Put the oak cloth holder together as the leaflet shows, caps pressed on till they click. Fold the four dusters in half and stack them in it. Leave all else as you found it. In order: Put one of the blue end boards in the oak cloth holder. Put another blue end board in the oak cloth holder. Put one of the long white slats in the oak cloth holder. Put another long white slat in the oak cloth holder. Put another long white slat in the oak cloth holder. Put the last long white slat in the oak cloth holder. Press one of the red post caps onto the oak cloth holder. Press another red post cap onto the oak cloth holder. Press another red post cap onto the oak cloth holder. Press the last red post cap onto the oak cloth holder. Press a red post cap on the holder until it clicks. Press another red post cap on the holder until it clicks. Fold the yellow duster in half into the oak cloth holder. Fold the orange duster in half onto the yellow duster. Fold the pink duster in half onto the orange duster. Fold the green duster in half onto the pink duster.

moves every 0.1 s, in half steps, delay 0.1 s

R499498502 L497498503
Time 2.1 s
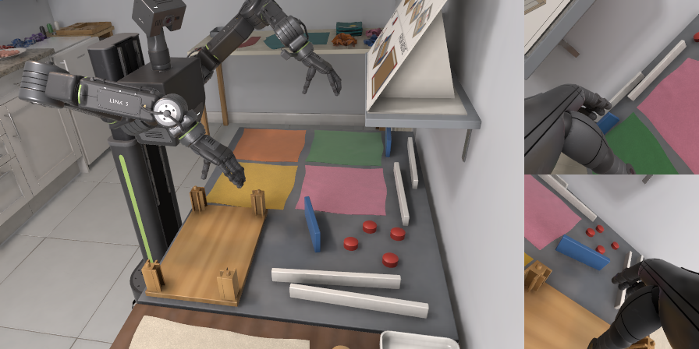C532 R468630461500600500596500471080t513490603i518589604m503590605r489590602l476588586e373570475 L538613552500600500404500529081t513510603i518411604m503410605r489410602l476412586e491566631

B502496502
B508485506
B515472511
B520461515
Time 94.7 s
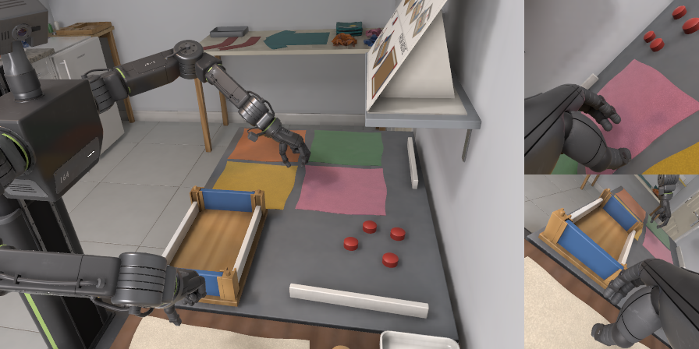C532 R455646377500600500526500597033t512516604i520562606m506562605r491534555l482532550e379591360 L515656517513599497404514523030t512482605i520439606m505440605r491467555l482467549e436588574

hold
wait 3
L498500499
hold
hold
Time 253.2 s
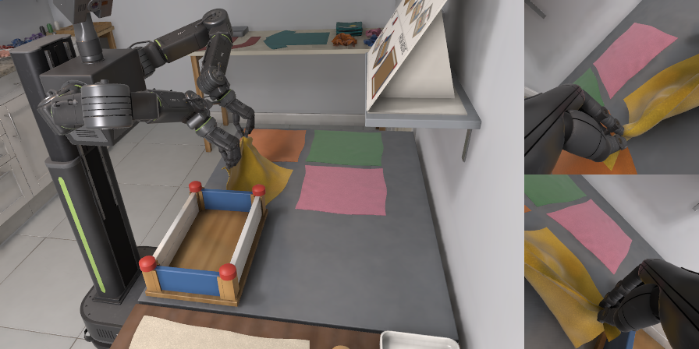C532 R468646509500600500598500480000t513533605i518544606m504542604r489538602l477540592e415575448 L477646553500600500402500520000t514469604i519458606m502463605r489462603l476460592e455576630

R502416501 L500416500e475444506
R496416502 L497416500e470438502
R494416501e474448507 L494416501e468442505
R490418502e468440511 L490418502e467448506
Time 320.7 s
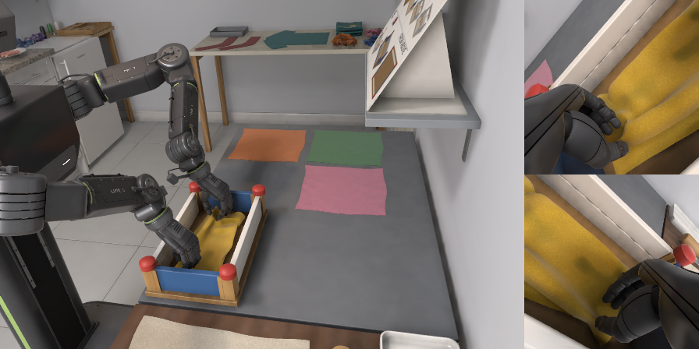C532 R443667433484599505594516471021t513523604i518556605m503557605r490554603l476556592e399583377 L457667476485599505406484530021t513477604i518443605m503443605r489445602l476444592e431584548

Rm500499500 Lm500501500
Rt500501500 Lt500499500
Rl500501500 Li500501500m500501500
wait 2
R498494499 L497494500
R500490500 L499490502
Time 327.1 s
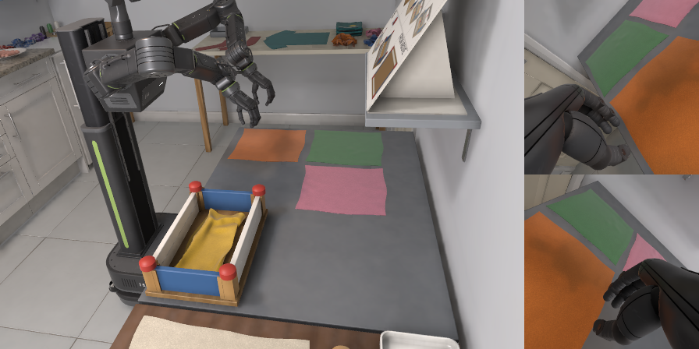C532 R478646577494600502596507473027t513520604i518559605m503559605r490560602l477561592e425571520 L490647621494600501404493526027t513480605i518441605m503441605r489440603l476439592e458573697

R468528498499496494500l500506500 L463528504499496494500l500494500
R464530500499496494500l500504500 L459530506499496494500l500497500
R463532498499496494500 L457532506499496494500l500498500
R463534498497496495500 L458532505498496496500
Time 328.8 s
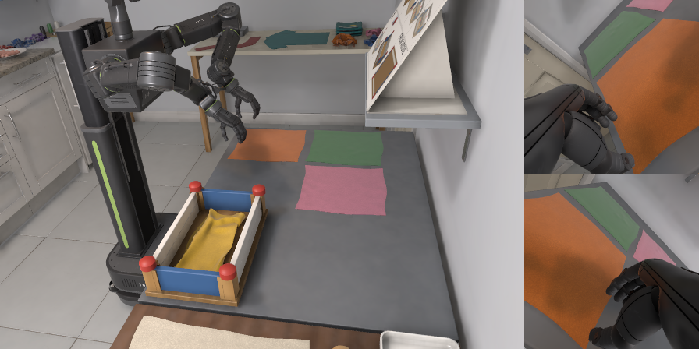C532 R465660576502600500598498479043t513512604i518567605m503568605r490568602l477569592e425579517 L475660623501600500402501521044t513489605i518433605m503433605r489432602l477431592e461582695

R491542505t500499500m500499500 L495544503t500502500i499500500
R491548505e517532511 L495550503i500498501e509532489
R491550505502498501500e516530513 L495548503e509530489
R493538502t500498500e511524509 L495536503498500499500e505524491
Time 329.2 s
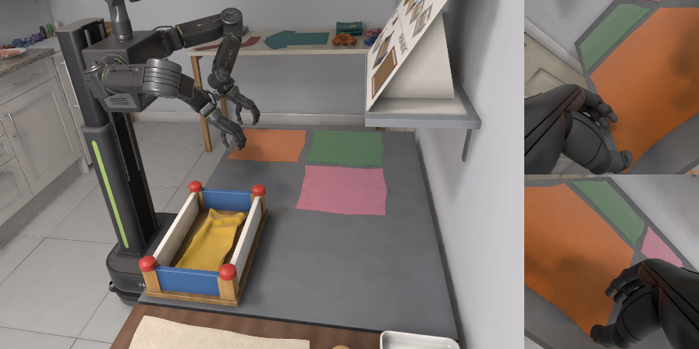C532 R464668577502600500598498479038t513514604i518565605m503566605r490566602l477568592e428584518 L474669624501600500402501521039t513486604i517435606m503434605r489434602l477432592e462587694

R496524502e506518505 L496524502
R497516500 L497516500
R497512500 L497512500
R497510500 L497510500
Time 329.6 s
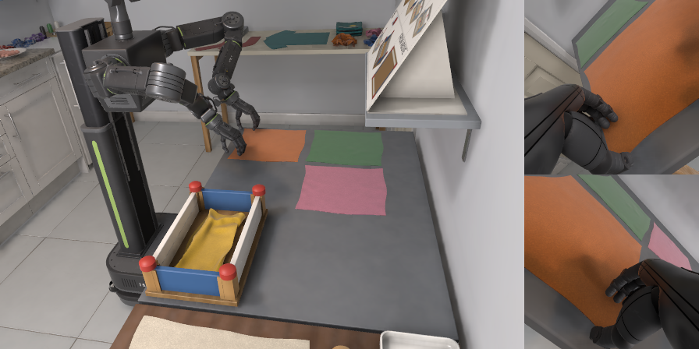C532 R463673577501600500598499480040t513513604i518565605m503566605r490566602l477568592e429588519 L474673624502600499402502521040t513487604i518435606m503434605r489434602l477432592e463590693

R497508500 L497508500
hold
R500504500 L499502502
L499502502
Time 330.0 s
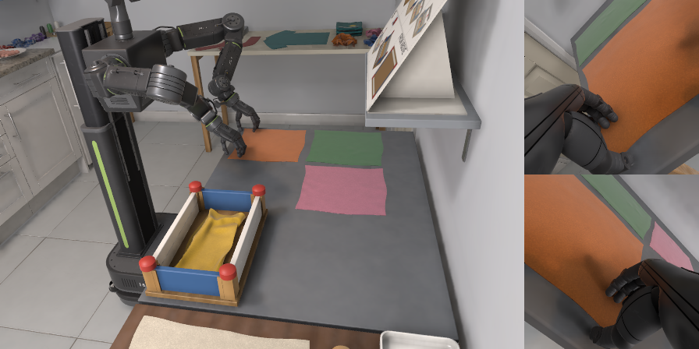C532 R463675577501600500598499480040t513513604i518565605m503566605r490566602l477568592e429589519 L474675624502600499402502521040t513487604i518435606m503434605r489434602l477432592e463591693

hold
R497502500 Li500500499
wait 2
R500502500499500502500t500505500i500496500m500496500r500495500l500494500 L501502498t500495500i500505500m500505500r500506500l500505500
R503502500 L504502498502500501500
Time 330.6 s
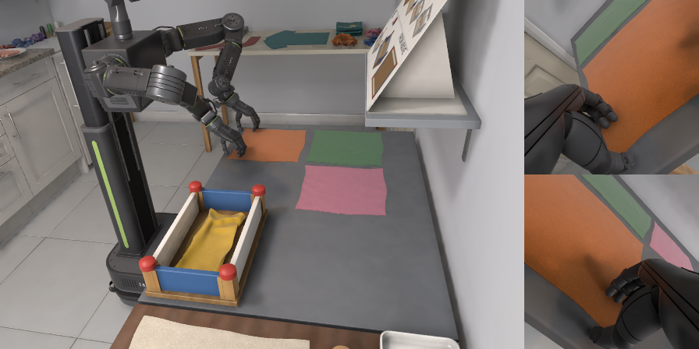C532 R463675577501600500598499480039t513513604i518565605m503566605r490566602l477568592e429589519 L474675624502600499402502521040t513487604i518435605m503435605r489434602l477432592e463592693

R506502499i500495500m500496500r500495500l500494500 L506502499
R506502499t500504500i500495500m500496500r500495500l500495500 L506502499t500495500i500504500m500505500r500506500l500505500
R506502499t500504500i500495500m500496500r500495500l500495500 L506502499i500504500m500505500r500506500l500505500
R506502499t500504500i500495500m500496500r500495500l500495500 L506502499t500495500i500504500m500505500r500506500l500505500
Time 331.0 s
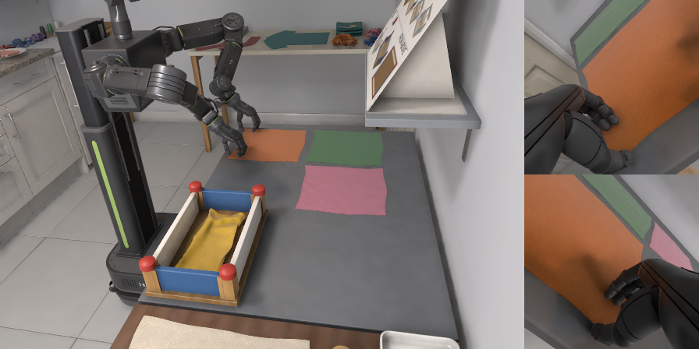C532 R464675577501600500598499480031t513517604i518561605m503561605r490559602l477560592e430589520 L475675624501600500402501521032t513484605i518441605m503439605r489441603l477439592e463591693

R507502498t500504500i500495500m500496500r500495500l500495500 L506502499t500495500i500504500m500505500r500506500l500505500
Rt500505500i500495500m500496500r500495500l500495500 L506502499t500494500i500504500m500505500r500506500l500505500
R506502499t500505500i500495500m500496501r500495500l500495500 L507502498t500493500i500504500m500505500r500506500l500505500
R506502499t500506500i500495500m500496501r500495500l500495500 L507502498t500493499i500504500m500505500r500506499l500505500
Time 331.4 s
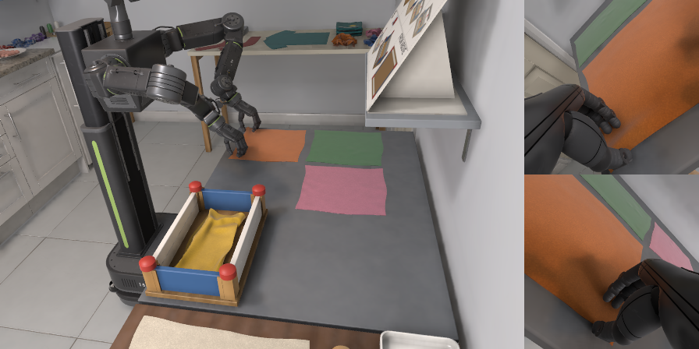C532 R465675577501600500598499480024t513520605i518556605m503556605r490553602l476554592e430589520 L476675624501600500402501521026t513483605i518446605m503443605r489449603l477445592e463591693

R507502498t500506500i500495500m500495500r500495500l500495500 L508502499t500492499i500504500m500505500r500506499l500505500
R507502498t500506500i500495500m500495500r500495500l501495500 Lt500491499i500504500m500505500r500506500l500505500
R507502498t500507500i500494500m500495500r500495500l501495500 L506502499i500504500m500505500r500505500l500506500
Rt500509499i500494500m500495500r500495500l500495500 L506502499t500495500i500504500m500505500r500505500l500506500
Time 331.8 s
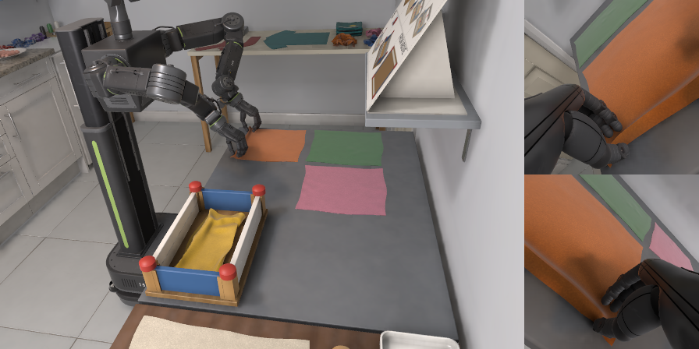C532 R467674576501600500598499480016t513522606i518551606m503551605r490547602l477548592e429589520 L477675624501600500402501521013t513475604i518451605m503449605r489456602l477451592e463591693

R504504498t500511499i500494500m500495500r500495500l500495500 Lt500496500i500504500m500505500r501505500l500506500
R504504498t500506499i500494500m500495500r500495500l500495500 Lt500495500i500504500m500505500l501506500
Ri500493499m500494500r500495500l500496500 L500502500t500495500i500504500m500505500
R501504498500500500500i500493498m500494500r500496500 Lt500495500i500504500m501500500
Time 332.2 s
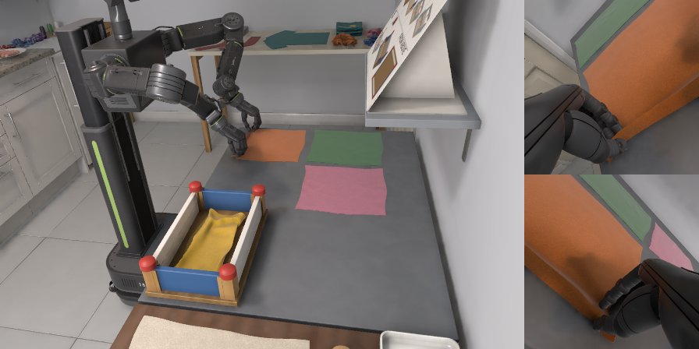C532 R467674576500600500598500480009t513523606i518545606m503545606r490542602l477542592e429589520 L478675623501600500402501521004t513471605i518455605m503453605r490461602l477458592e463591693

Rm500494499 Lt500494500i500505500m500499500
Rt500514497m501498499 Lt500493500i500506499
Rt502525492i498491496m501496497 Lt500492497i499505498m500503499
Rt503534486i498486494m501494496 Lt502480492i498511495m500508497
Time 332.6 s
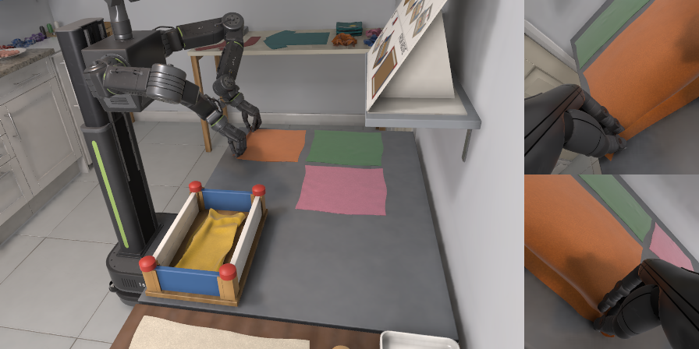C532 R468674576500600500598500480003t513525606i518541605m503541605r490538602l476540592e429589520 L478674623501600500402501521002t513469606i519456606m503452606r490461602l477460592e463591693

Rt504534484i498484492m501493496 Lt503470485i497517492m501511496
Lt504467483i498518491
Ri499484492m500492496
L500502500m500508496
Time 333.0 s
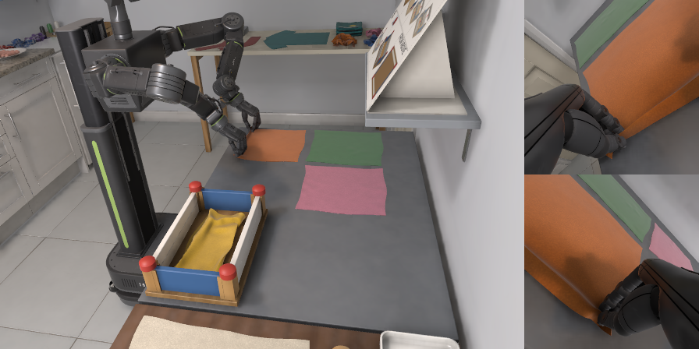C532 R468674576501600500598499480000t512530605i517541605m505541605r490538602l476540592e429589520 L478675623501600500402501521000t513468605i518457606m504456605r490461602l477460592e463591693

hold
R496502499t505531484i498483491 L500498500
R497496500t505527486 L500494500500498500500
R499488502t504519490 L500488500499498502500
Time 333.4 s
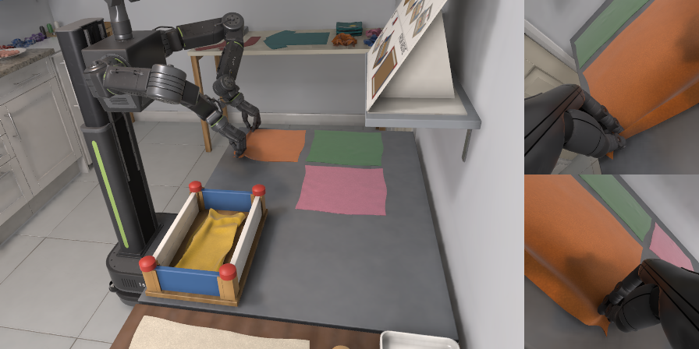C532 R468675576500600500598500480000t511542601i518538604m502538604r490538602l476540592e429589520 L478675623501600500402501521000t513468605i518457606m503456605r490461602l477460592e463591693

R500482500500502500500 L497482500
R500476500t505518490 L499476502500500503500e497478497
R503470500e496474499 L500470500
R507462498i498486493 L506464499
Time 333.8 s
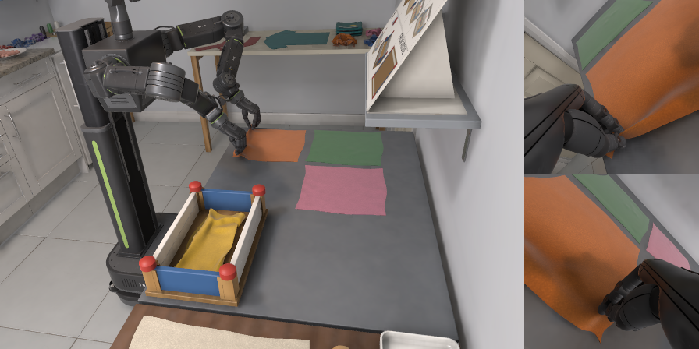C532 R468671576500600500598500479000t511543601i518538604m502539604r490538602l476540592e429587519 L478671624500600500402500520000t513468605i518457606m503456605r490461602l477460592e463589693

R510458498 L507458498
R510456498 L510454498
R510456498t503509496i499494497m502498498r500504500l501504500 L508454499
R508460499 L507458498
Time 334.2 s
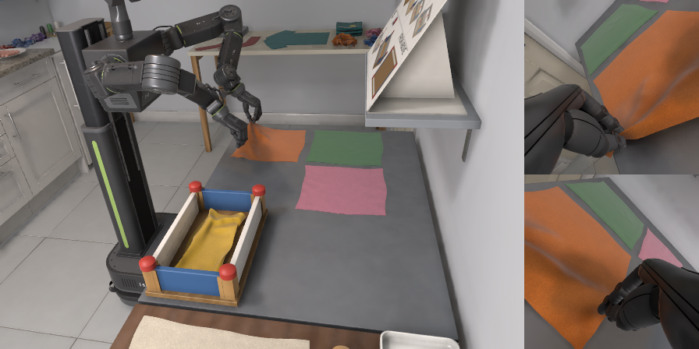C532 R470664576500600500598500479000t511543601i518538604m502539604r490538602l476540592e427582519 L480664623499600500402499520000t513467605i518457606m503456605r490461602l477460592e462584694

R507464501 L504464498
R506474499t502507497i500494498m500497499l500501500e494478501 L504474498
R504482498t500498500i500499500m500499500 L503482500
R501490498t499495501i500501501m500500501
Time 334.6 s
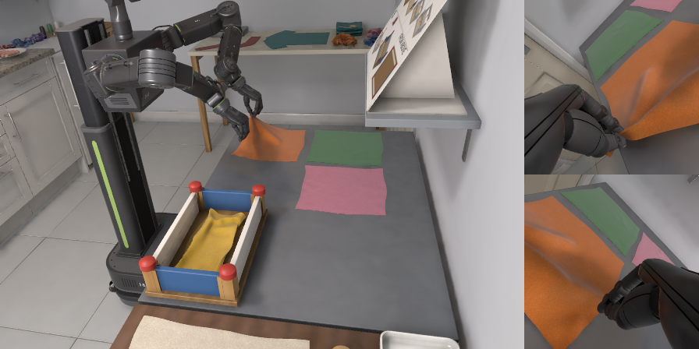C532 R471658575500600500598500479000t512543601i519539605m503541605r490542602l477544592e426578518 L481658623499600500402499520000t513467605i518457606m503456605r490461602l477460592e460580696

Rt499494501i500501501 L500494500
R497498500t499495500
Rm500501500
Rt498496500i501501500
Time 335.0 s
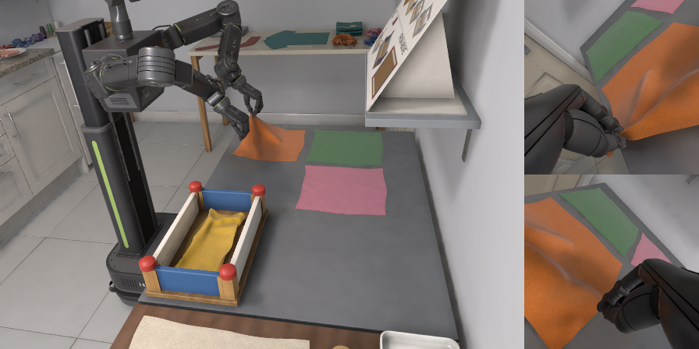C532 R472657575500600500598500479000t512540601i520540605m503540605r490542602l477544592e425576518 L482657623499600500402499520000t513467605i518457606m503456605r490461602l477460592e460579696

R497500500t498496501i501502501l500501500
R497506503500502500500t498488502i501509502m499510502r499508501l498508501
R495512506500506500500t497475503i501521504m499518503r499519501l498517502
R493520512500510500500t497469502i501525502m498527502r500522500l500524500
R490528515500514500500t499477501i500520501m500519500r501521499l501519499
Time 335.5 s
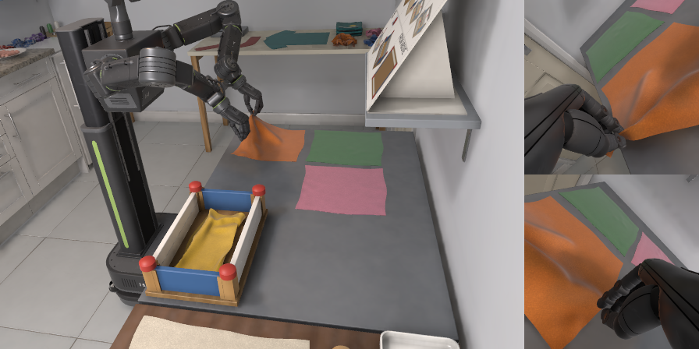C532 R471658576500600500598500478004t511531602i521547607m503548606r489549603l475551593e426577519 L482657623499600500402499520000t513467605i518457606m503456605r490461602l477460592e460579696

R489532517498514499500t501487500i499514499m501514499
R488532518500514497500t501495500i498509498l501506499
R489532517500514497500t501499501r500502500
R489532517500516497500t501500501e525522530
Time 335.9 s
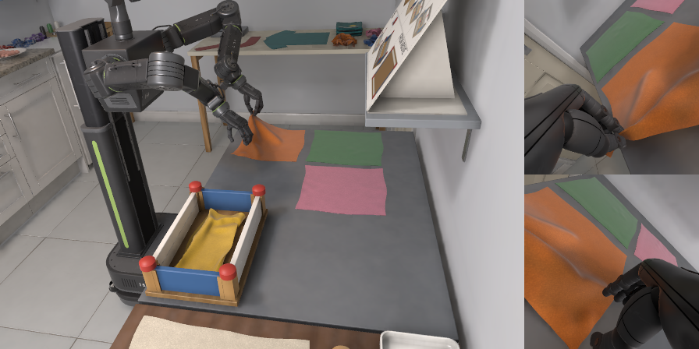C532 R470664579501600499595499470047t510508603i520567609m503569606r490570602l476570592e430582523 L482657623499600500402499520000t513467605i518457606m503456605r490461602l477460592e460579696

R489532517498516499500i499501498e527512543
R489530517498514499500e526502544
R493526512500510500500t501501500e520504536
R494520508501506498500i499500499
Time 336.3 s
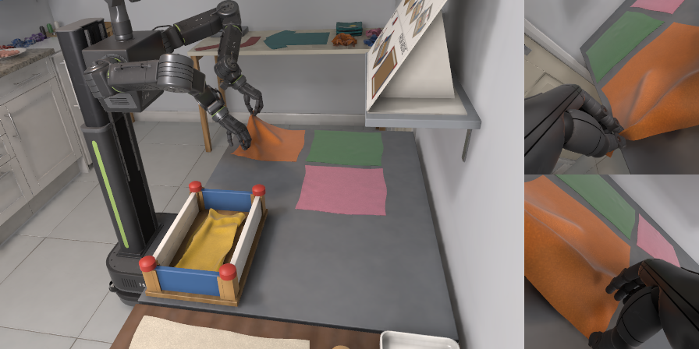C532 R468670582502600499592498461049t511508604i519570606m503570606r490570602l477572592e435584529 L482657623499600500402499520000t513467605i518457606m503456605r490461602l477460592e460579696

R496516502
R497512500
R497510500
R497510500
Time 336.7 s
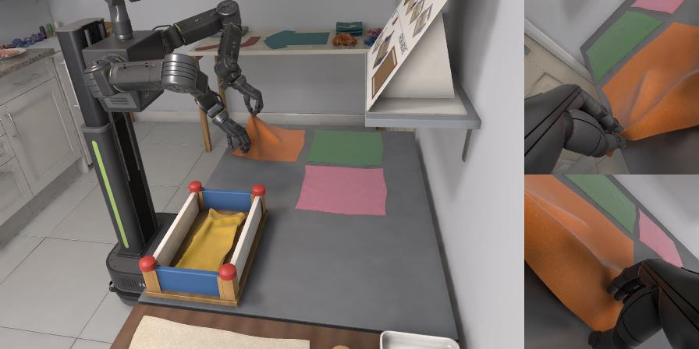C532 R468673583502600499591498458048t512509604i518570605m503570606r490570602l477572592e437586532 L482657623499600500402499520000t513467605i518457606m503456605r490461602l477460592e460579696

hold
R498504499
hold
hold
hold
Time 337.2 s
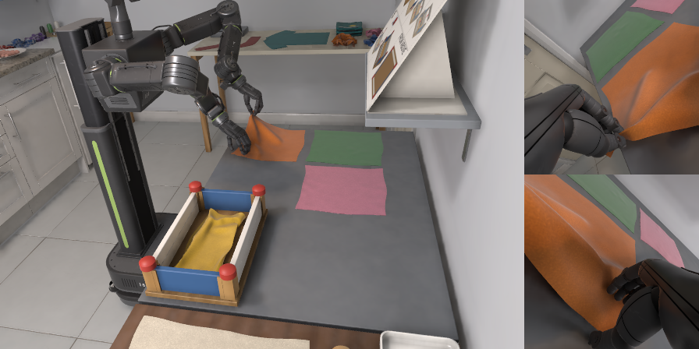C532 R468675583502600499591497458048t512509604i518570605m503570605r490570602l477572592e437587532 L481657623499600500402499520000t513467605i518457606m503456605r490461602l477460592e460579696

R500502500500500503500t501504501i500497500m500496500r500497500l500497500
R501502498t501506501i500495500m500495500r500495500l500495500
R503502497i500495500m500495500
R503502497i500495500m500495500r500495500l500496500
R503504497i500495500m500495500r500495500l500495500
